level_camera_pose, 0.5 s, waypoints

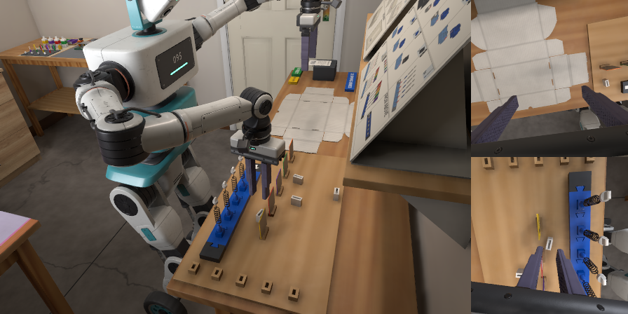R 17 586 689, -1 100 -1, -85 0 52, 28. L 233 417 1199, 0 100 0, -37 0 -93, 128. Base. Camera 700, -5 56 83, 100 8 0
R504646422499600499415500552028 L558604550500600500463500407128 B500500500

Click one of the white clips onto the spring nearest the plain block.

R504668422500600500419500558028
